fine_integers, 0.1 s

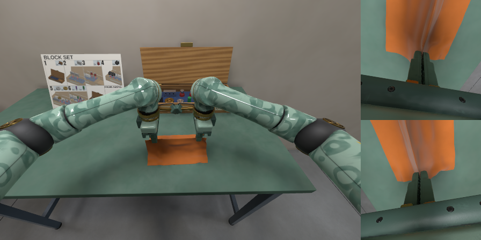R 497 -73 937, 1 1 -100, 100 5 1, 2. L 488 101 936, -1 1 -100, -100 -4 1, 2. Base. Head 0 43. Camera 164 0 1341, 73 0 -68, 0 -100 0
49652,-7331,93666,-21612,-22755,-276,209,48844,10090,93605,22643,-21752,-222,203,0,0,0,-16,7498

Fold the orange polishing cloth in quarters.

49910,-7330,95410,-21709,-22666,-281,211,49203,10091,95350,22641,-21752,-232,273,-14,0,-1,-5,7498
